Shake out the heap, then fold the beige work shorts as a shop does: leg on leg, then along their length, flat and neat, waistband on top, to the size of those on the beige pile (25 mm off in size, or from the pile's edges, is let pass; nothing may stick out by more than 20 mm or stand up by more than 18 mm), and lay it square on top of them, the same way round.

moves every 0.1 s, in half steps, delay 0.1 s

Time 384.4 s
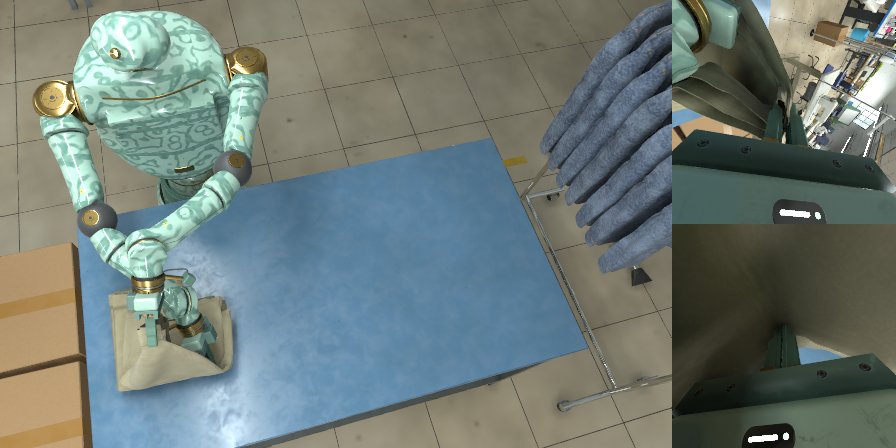C565 R440857307533572439501564577000e367802386 L415799310502564423514423437006e453778412

R479484548500494502500
R478488558502490504500
R475490566504488504500e431486487
R469492570502488504500e433484489
R467490573502488504500e435484493
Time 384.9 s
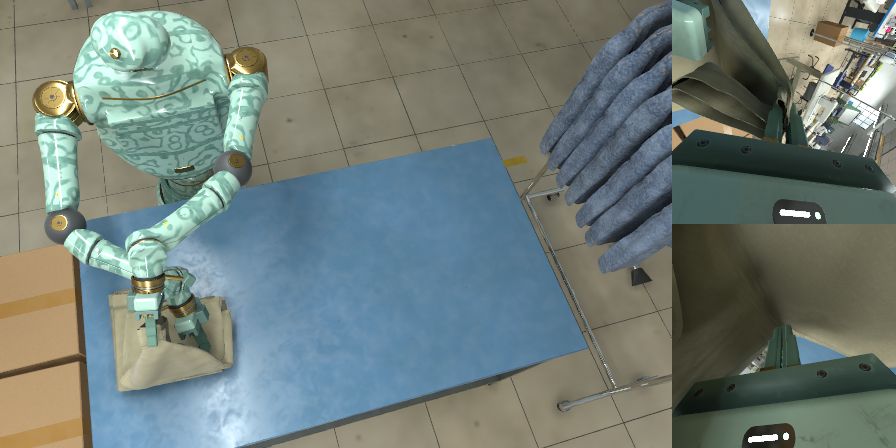C565 R435853320535573442495564577000e350800381 L415799310502563423514423437006e453778412

R465488571504484504500e435484495
R459488569504478506500
R451488566503476508500
R442484562503474510500
R440482552503474510500
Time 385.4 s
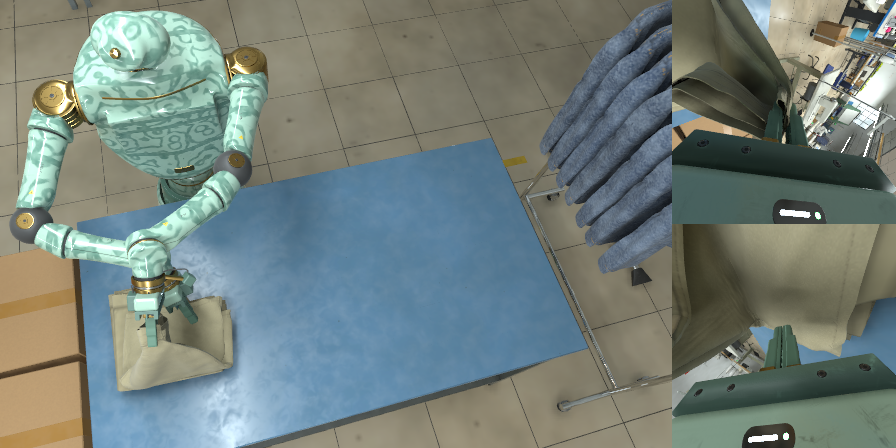C565 R425850338541576449479562575000e331796380 L415799309502564423514423437006e453778412

R439480542503474508512
R444478528498476500500e425478517
R447474520493478492513
R449470512491480489500
R450468508491482487509
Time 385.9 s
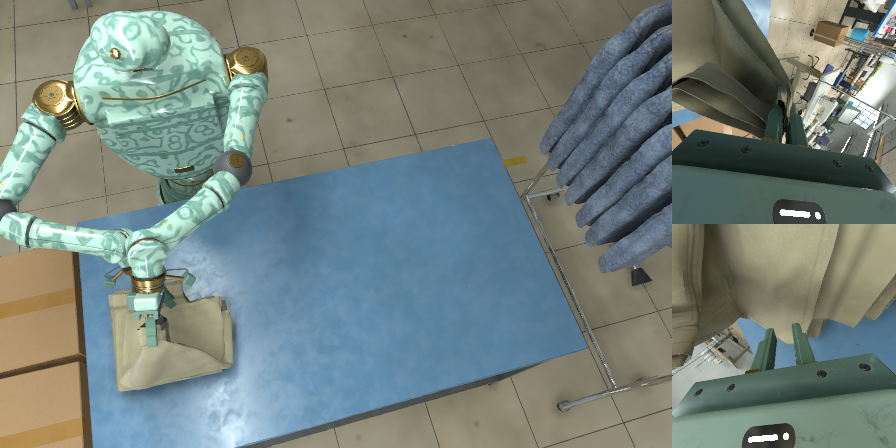C565 R409845347549576457462563568024e312791384 L415799310502564423514423437006e453778412

R454470503491484487500
R458472499493486488507
R462472497493488490500
R468476494493490492500
R480486497
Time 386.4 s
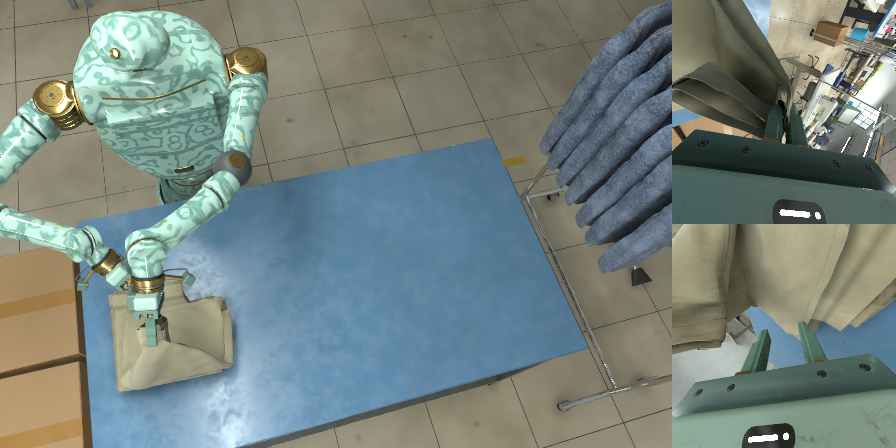C565 R397837347563566459461572557040e295789393 L415799310502563423514423437006e453778412

hold
hold
hold
hold
hold
R502498502500500498500
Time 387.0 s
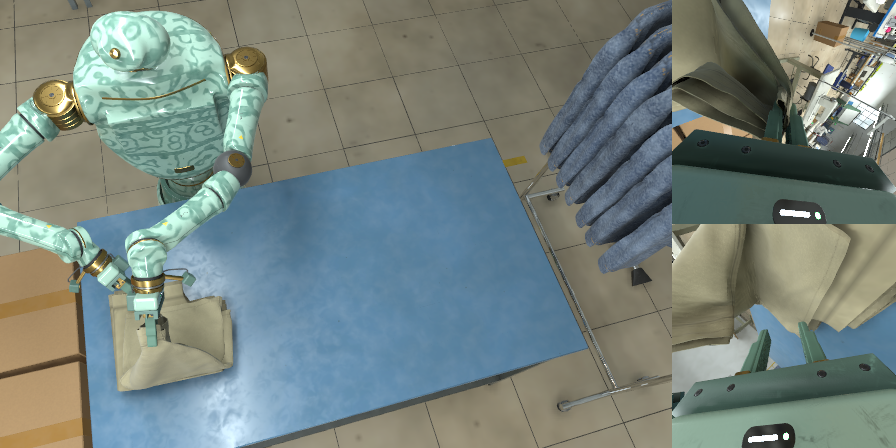C565 R395836346565565460460574555040e292789395 L415799310502563423514423437006e453778412

R507496508502498496500
R515494519505494492500e504494498
R528490530509490485500
R539484541513488479500
R548476551516486473500
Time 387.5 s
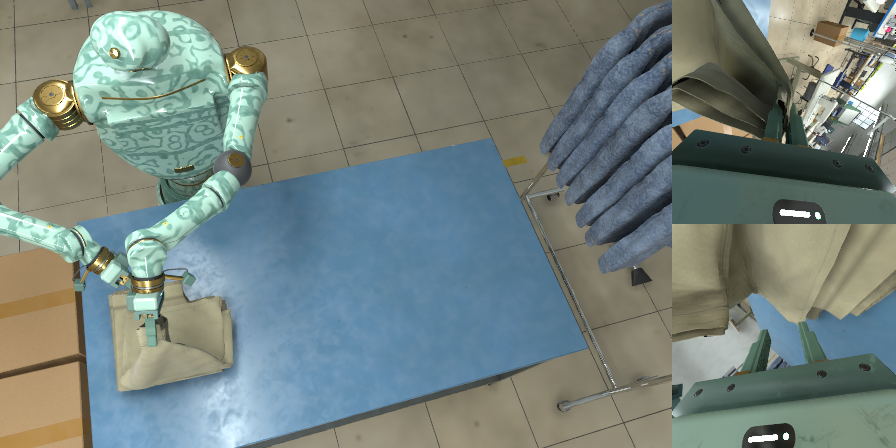C565 R399834351572561466464574556040e292788395 L415799310502563423514423437006e453778412

R554466556518486467500
R556454558519486459500e506510498
R556440556523490452500
R552428550524494448500
R543420541526498444500e506518500
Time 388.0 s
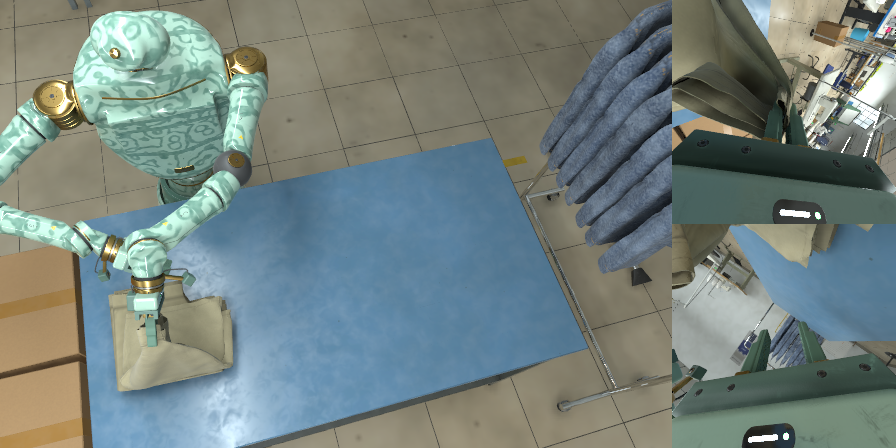C565 R413823365592536484484573567040e293792394 L415799310502564423514423437006e453778412

R534414526528506442500e506516500
R523414506530516444500e506520500
R509420491532522446500
R496434470533530452500
R483452455535536457500
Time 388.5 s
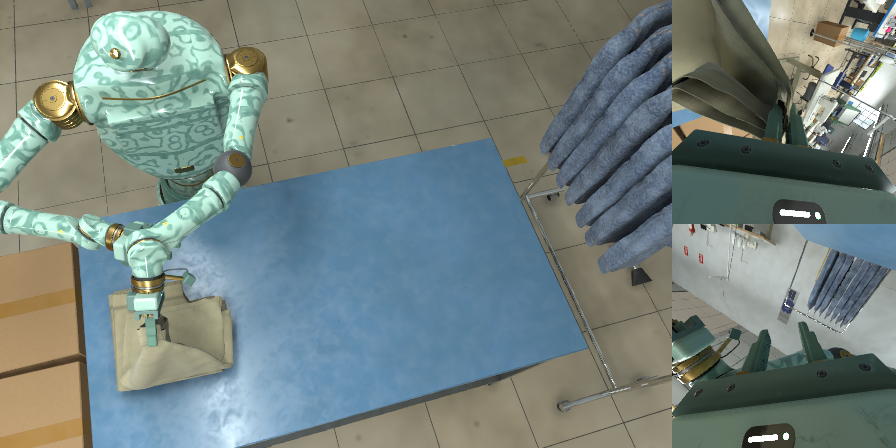C565 R419802367597492476525550583040e295797395 L415799310502564423514423437006e453778412

R472474446536542465500
R464500440536546473500e506530506
R460522443537546483500e507532508
R456540449538544493500e506526506
R455552459536542501500e504522504
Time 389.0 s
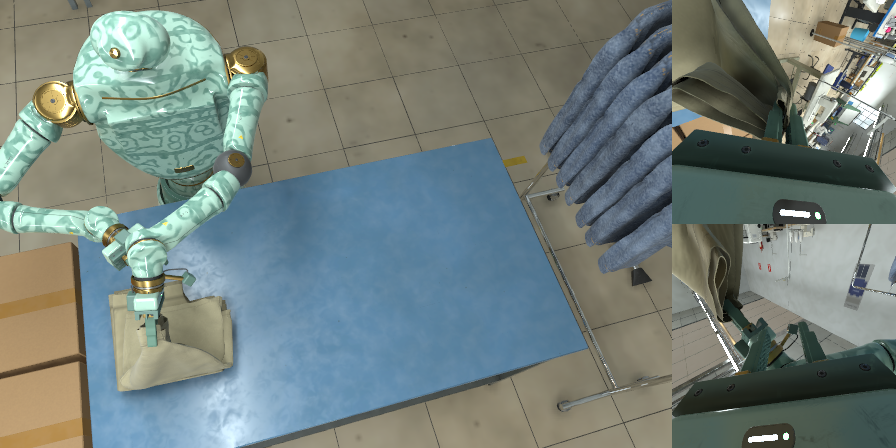C565 R411800352576485437564512575040e296803395 L415799310502563423514423437006e453778412

R456560471534538506500
R459562481531532510500
R463562491529528514500
R468556498525522514500
R474546502521516513500
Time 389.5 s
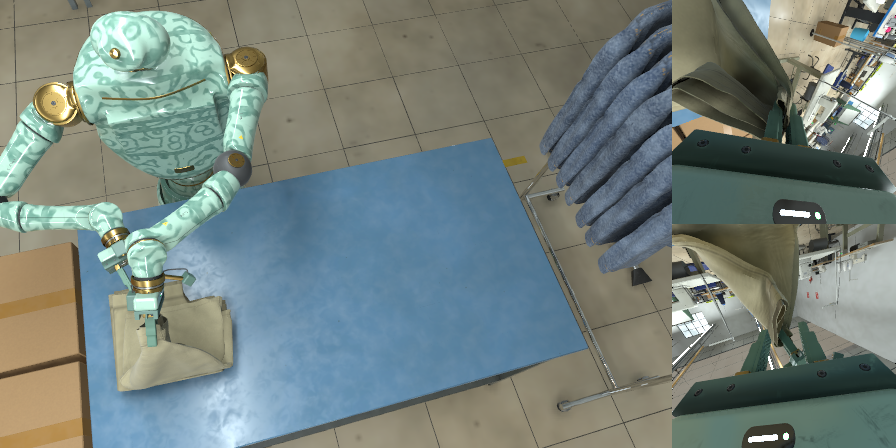C565 R400816346554511417584499554040e297808397 L415799310502563423514423437006e453778412

R480536503515512511500
R486524505511508509500
R492512505506504506500
hold
hold
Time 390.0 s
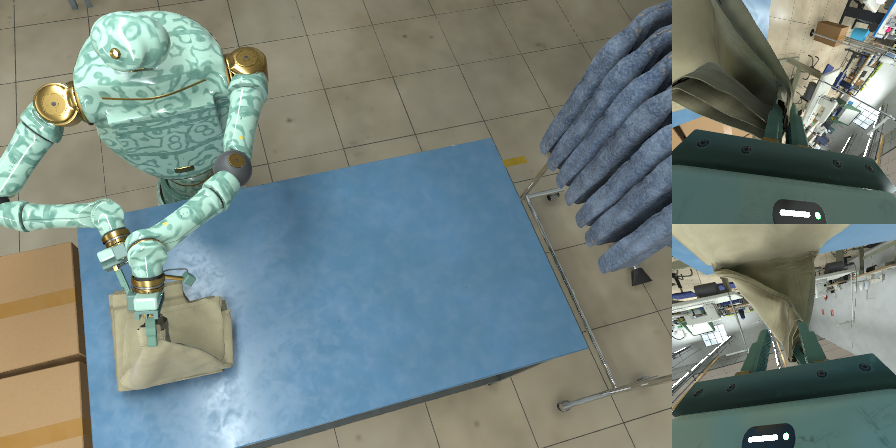C565 R396824347546524415588500548040e298809397 L415799310502563423514423437006e453778412

R512494493500504500507
R523490484500508500516
R531486478500510500500
R532484476500512500510
R534482476498512500500
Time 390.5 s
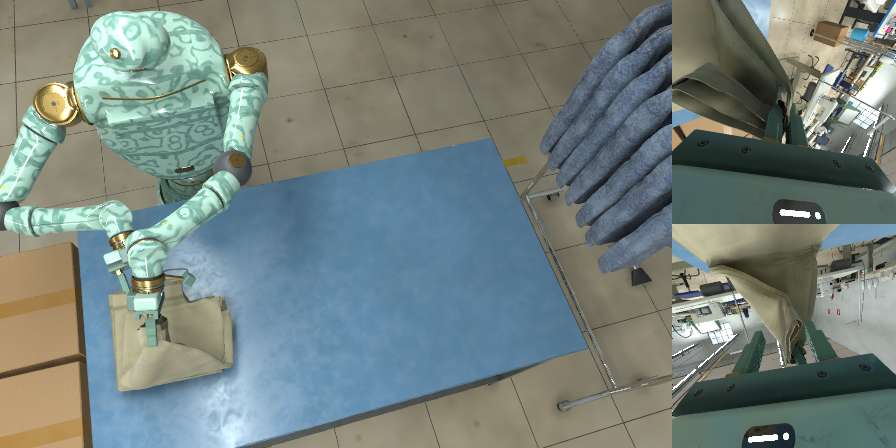C565 R401822343541525412590500543065e304811394 L415799310502564423514423437006e453778412

R536482475498512500506
R532486478500512500500
R525488482500510500500
R513492491
hold
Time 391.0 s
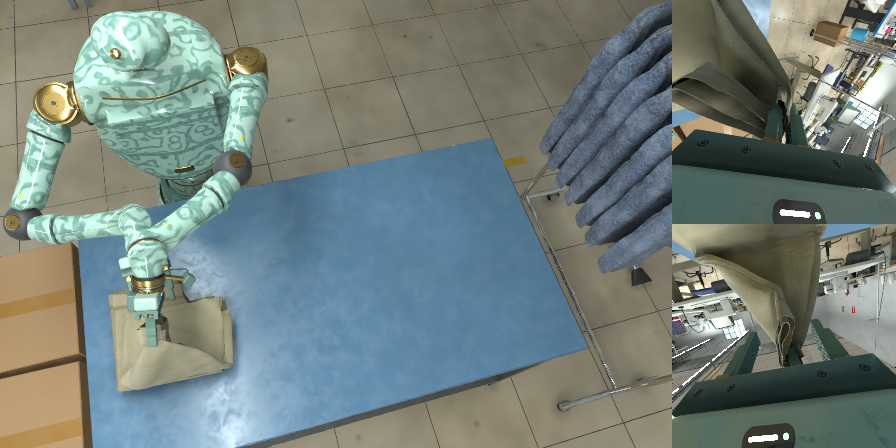C565 R409818337532525409594500533072e318814389 L415799310502564423514423437006e453778412

hold
hold
hold
R505504486
R512506467500500500497e512488493
R515508455e515484489
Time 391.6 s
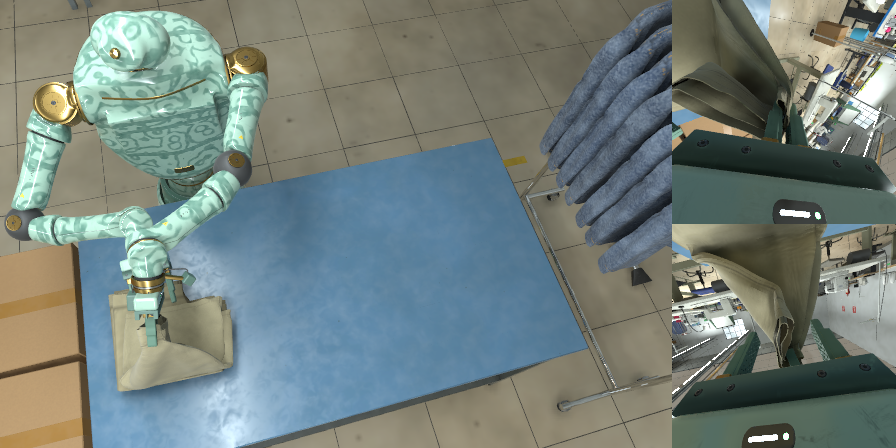C565 R410819335532524409594500533072e319814389 L415799310502563423514423437006e453778412

R517510451500500500493e517486489
R515512455e517492491
R511508461500500500480e516492493
R506504475
R505502488
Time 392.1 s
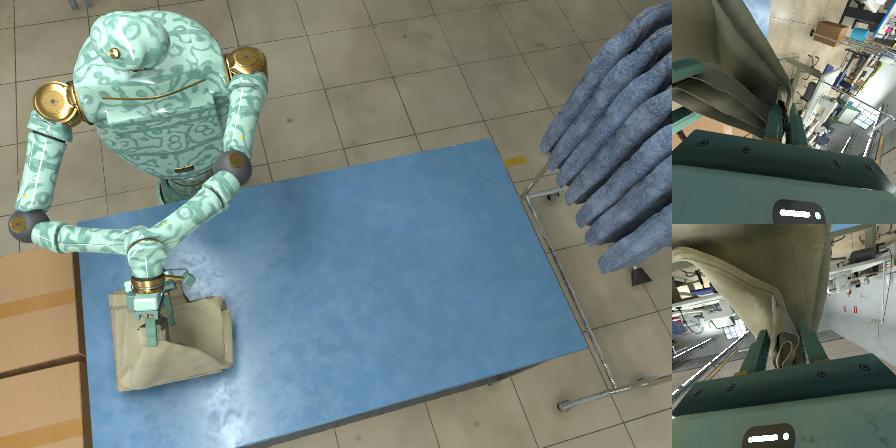C565 R413821323532524408594500533042e324811386 L415799310502564423514423437006e453778412

R502500496
hold
hold
R500498502500500500478
hold
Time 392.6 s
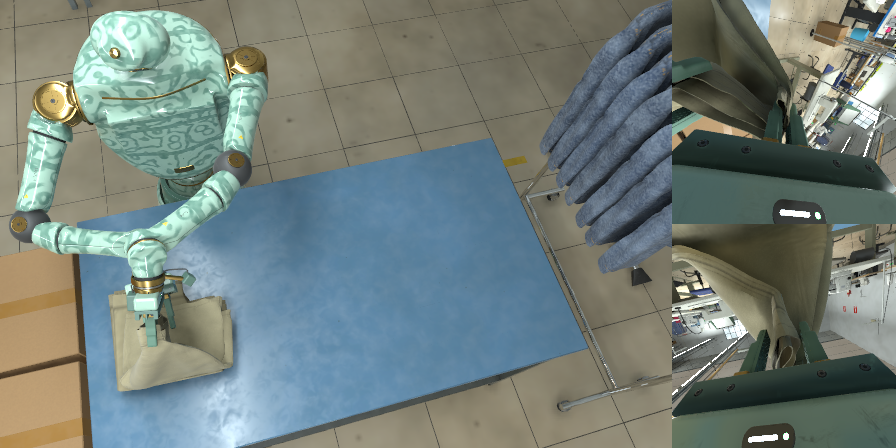C565 R414822322532525409594500533039e324811386 L415799310502564423514423437006e453778412

hold
hold
R500498502500500500490
R500498502500500500490
R500498502500500500495
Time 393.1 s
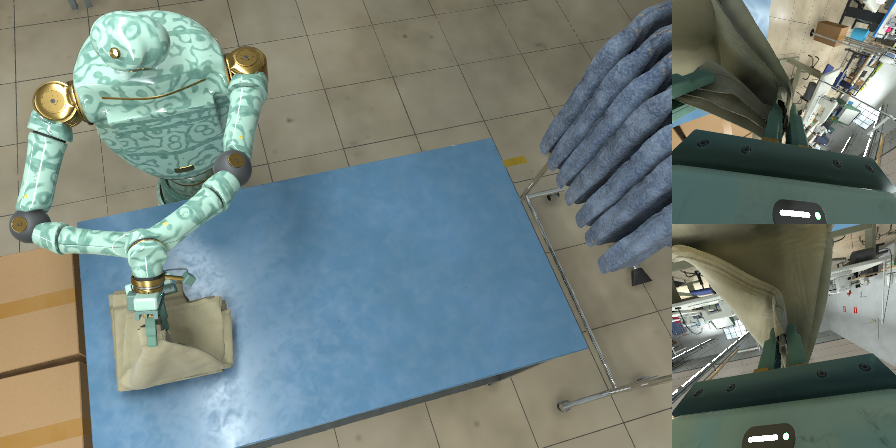C565 R414822322532525409594500533010e325811386 L415799310502564423514423437006e453778412

R498500502498500500495
R498500502498500500495
R500500502500500500500
hold
hold
hold
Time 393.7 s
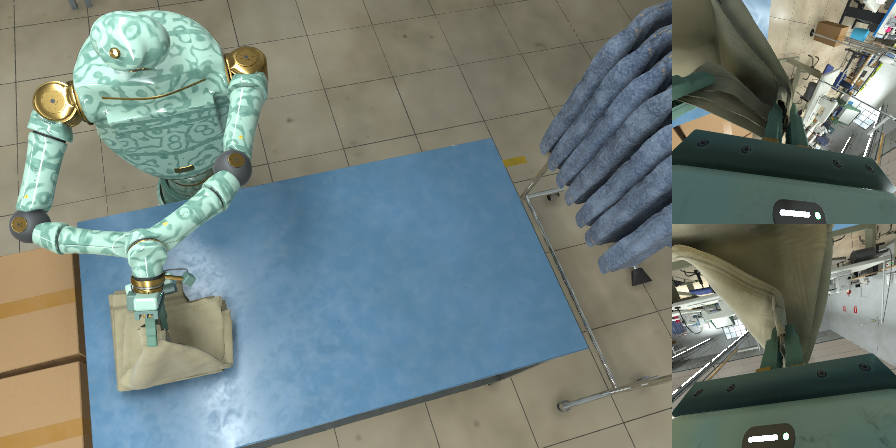C565 R414822322532524408594500533006e324811386 L415799310502564423514423437006e453778412

hold
R494496502498496506500
R488496503497492510500
R484494503497490514500
R484494503497488516500
R484494501495486520500
